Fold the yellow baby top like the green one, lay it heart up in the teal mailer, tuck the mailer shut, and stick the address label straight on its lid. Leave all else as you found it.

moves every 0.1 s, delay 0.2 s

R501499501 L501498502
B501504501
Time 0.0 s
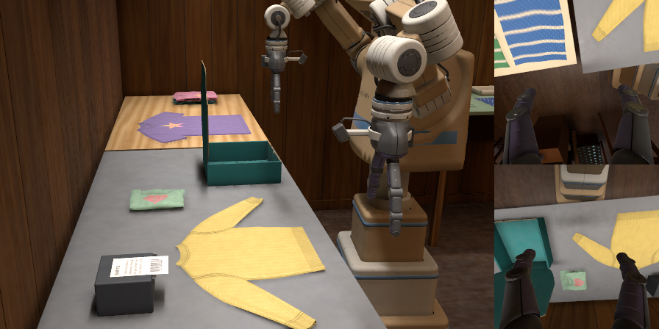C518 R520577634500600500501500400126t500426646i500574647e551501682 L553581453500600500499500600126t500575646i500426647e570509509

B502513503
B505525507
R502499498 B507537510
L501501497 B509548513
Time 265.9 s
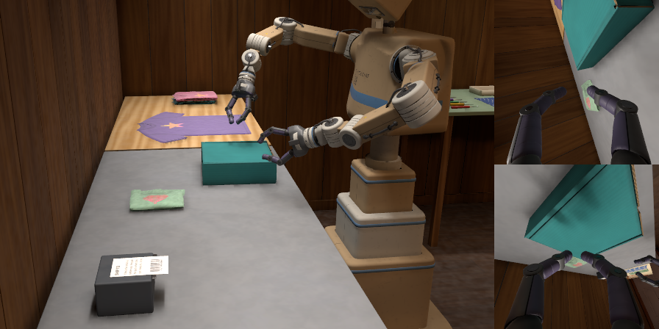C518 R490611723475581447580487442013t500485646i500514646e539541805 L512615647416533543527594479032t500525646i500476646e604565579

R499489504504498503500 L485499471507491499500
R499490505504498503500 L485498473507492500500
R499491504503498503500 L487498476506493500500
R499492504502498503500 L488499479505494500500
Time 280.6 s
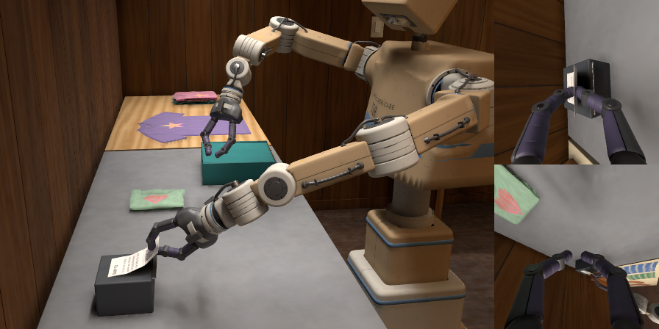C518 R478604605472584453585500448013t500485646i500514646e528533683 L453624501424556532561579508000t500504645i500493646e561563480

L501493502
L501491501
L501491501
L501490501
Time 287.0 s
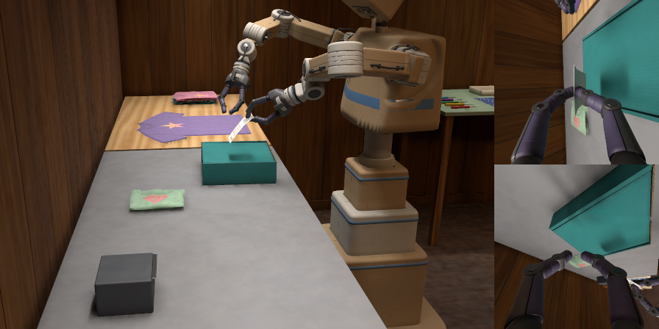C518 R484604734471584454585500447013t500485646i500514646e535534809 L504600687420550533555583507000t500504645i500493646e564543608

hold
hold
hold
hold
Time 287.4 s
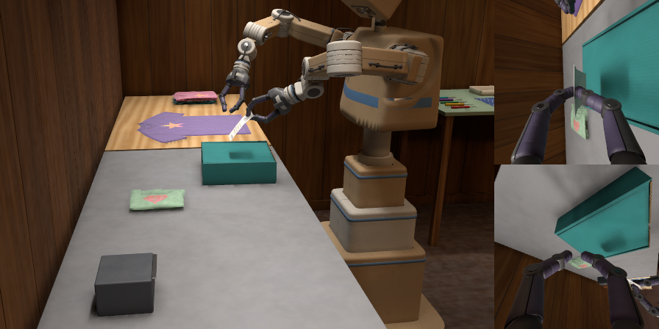C518 R484604738471584454584500447013t500485646i500514646e536534814 L504600691420550533555583507000t500504645i500493646e565543614

hold
R501500498 L500500503
R500502495 L498502504
R499503493 L497504504
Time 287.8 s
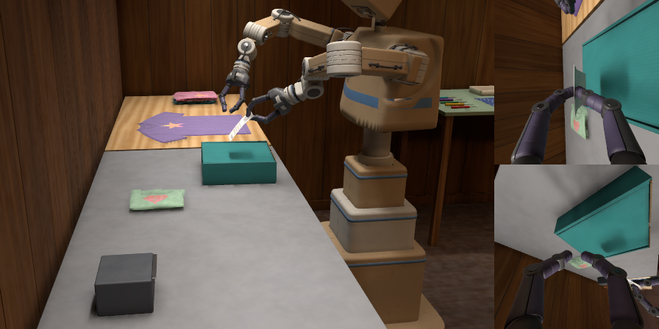C518 R484604737471584454584500446013t500485646i500514646e536534814 L504600691420550533555583507000t500504645i500493646e565543614

R499504493 L497504505
R498505492 L497505507
R498505491 L497505508500501500500
R499505490 L496506508
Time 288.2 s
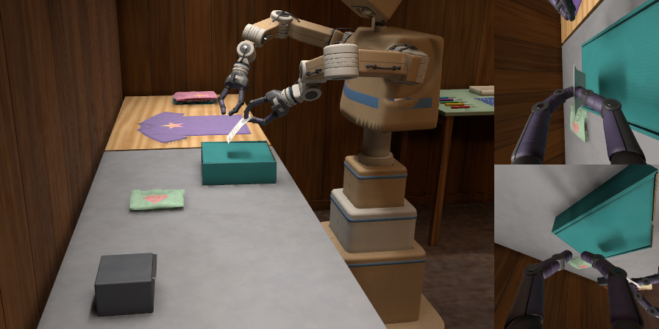C518 R483606734471584454585500447013t500485646i500514646e535535812 L502602693420550533555583507000t500504645i500493646e563545615

R498505489 L496507507
R498506489 L495507508
R498506490 L495507508
R498505490 L495505508500501500500
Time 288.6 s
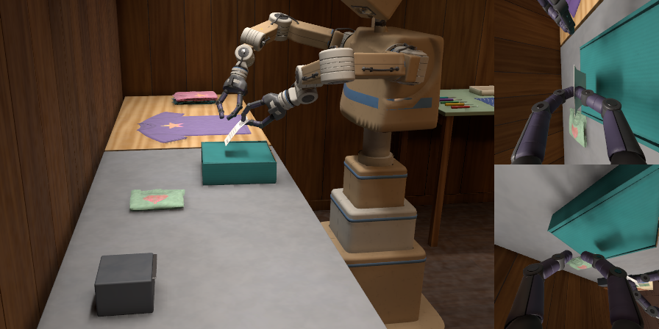C518 R482609730471584454585500447013t500485646i500514646e533537807 L499606696420550534555583506000t500504645i500493646e561548618

R498505490 L496505507
R498505491 L497505507
R499504492 L497505506
R499503494500499501500 L497504505
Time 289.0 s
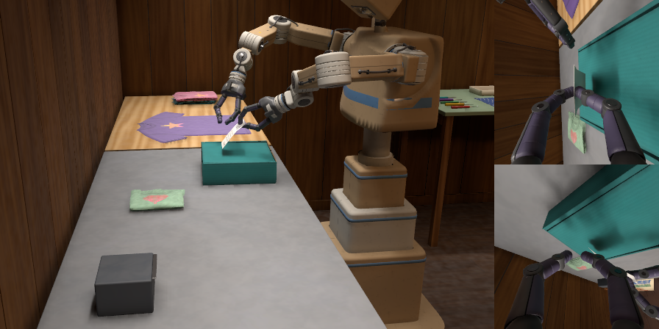C518 R480612725471584454585500447013t500485646i500514646e532539802 L497609699421551534556583506000t500504645i500493646e559551620

R499502495 L498503504
R501501497 L500500503
hold
hold
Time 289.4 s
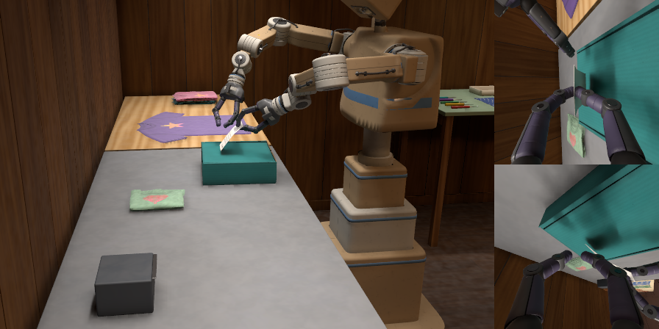C518 R479614722471584454585500447013t500485646i500514646e532541798 L495611701421551534556583506000t500504645i500493646e558553622

hold
L501500500
L500502500500501501500
L500503500
R500498500499501500500 L501503500e500502501
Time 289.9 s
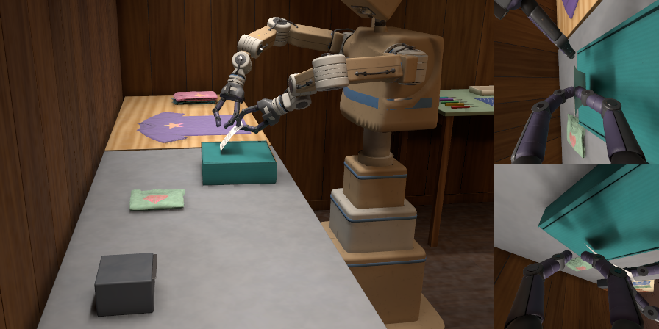C518 R479614722471584454585500447013t500485646i500514646e532541798 L496611701421550535556583506000t500504645i500493646e558554623

L501504500e499501501
L501504501
L503505501
R502499500 L505505500500500499500
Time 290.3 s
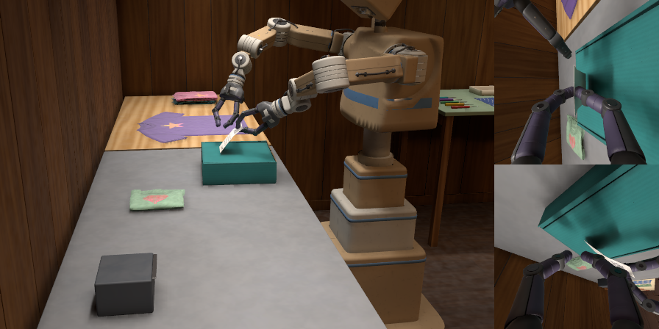C518 R479614722471583453585500447013t500485646i500514646e532541798 L495613701421550535555583506000t500504645i500493646e558555622

R502500499 L506505500
R502500498 L508505501
R501501498 L509506501500500499500
R502501497 L508506501501500498500
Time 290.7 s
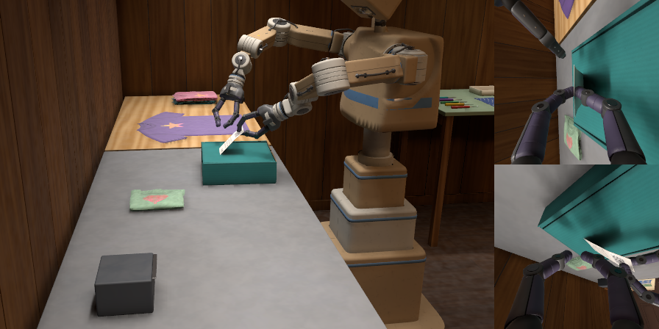C518 R479614722471583453585500447013t500485646i500514646e532541798 L497616701421551535556583506000t500504645i500493646e558556622

R503502496 L507507502501500497500
R503502494 L507507501500500497500
R503503494 L506507501500500497500
R503503494 L505507501500500496500
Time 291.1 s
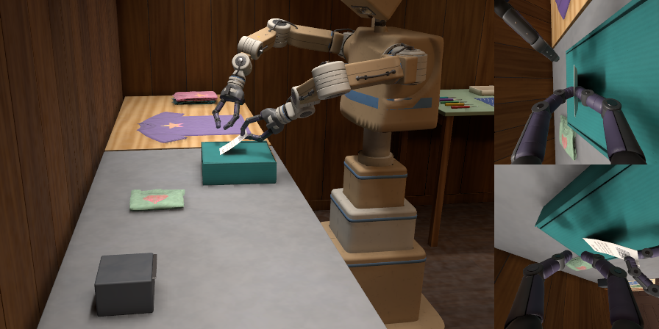C518 R479616720471583453584500447013t500485646i500514646e532542797 L500619702423552536558581506000t500504645i500493646e558558622

R503503494 L505506501500500496500
R503503494 L504505500500500497500e499499503
R503503493 L503504501501500497500e498497502
R503503494 L503503501500500496500e498498502
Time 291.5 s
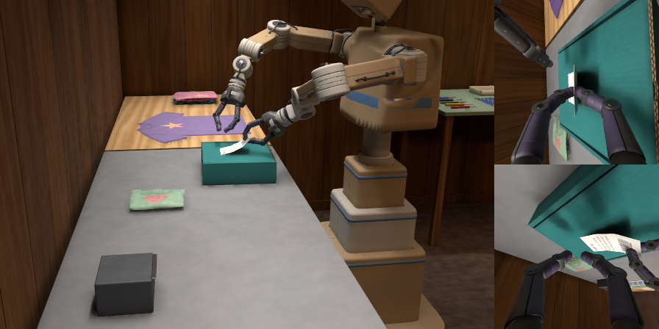C518 R480617717471583453585500447013t500485646i500514646e531543794 L502623702426557536562578506000t500504645i500493646e558560622

R503502494 L503503500500500496500e499499501
R503502495500500500500 L502503500500500497500
R503502495 L501502500500500498500
R502502496 L501501501500500498500
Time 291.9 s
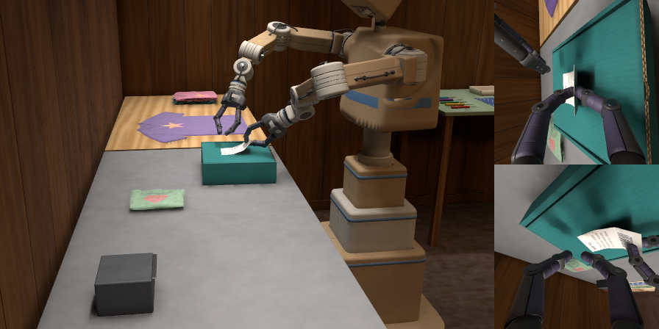C518 R480619714471583453585500447013t500485646i500514646e531545791 L503625702429560536566575507000t500504645i500493646e558559623

R502500498 L501500501
R502499500 L501499501
hold
hold
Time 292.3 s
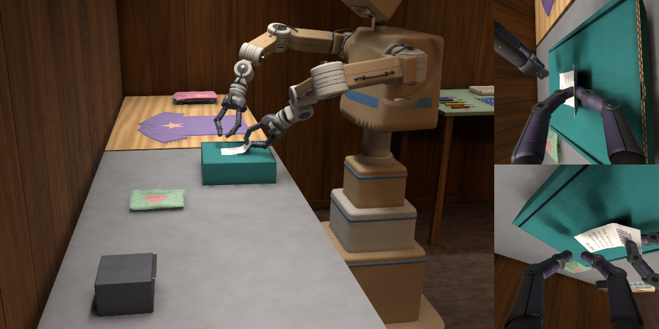C518 R481621712471584453585500447013t500485646i500514646e531546789 L503627702430562536568573507000t500504645i500493646e557559624

hold
hold
L501499501
hold
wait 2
